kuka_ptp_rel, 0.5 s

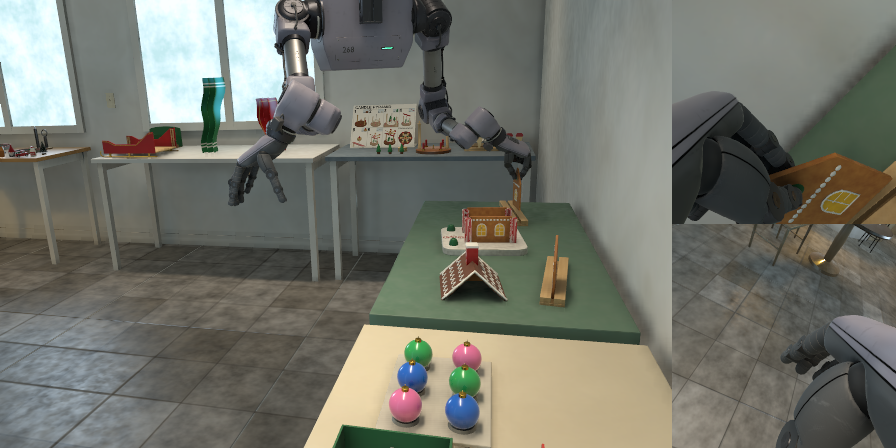R joints 40 5 57 -28 -106 119, 571 -423 1040, 17 -2 -99, -57 -82 -9, 96, tips 15 -12 123, 26 105 124, 5 106 125, -16 106 122, -40 102 103. L joints -34 13 118 -35 -87 70, 195 449 949, -26 22 -94, -42 -90 -10, 0, tips 15 -38 124, 21 -53 125, 5 -52 125, -12 -41 56, -27 -39 52. Torso joints 703. Base. Camera 1756 -551 1299, -94 24 -26, 26 97 -5

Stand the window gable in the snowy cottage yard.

R: PTP_REL {A1 0.06, A2 0.00, A3 -0.08, A4 0.00, A5 0.03, A6 0.01}
L: PTP_REL {A1 3.36, A2 2.30, A3 5.64, A4 9.67, A5 -4.28, A6 -18.82}
L: SET_ring({ring_x -0.2, ring_y -1.6, ring_z -1.4})
L: SET_little({little_x -0.4, little_y -1.6, little_z -1.4})
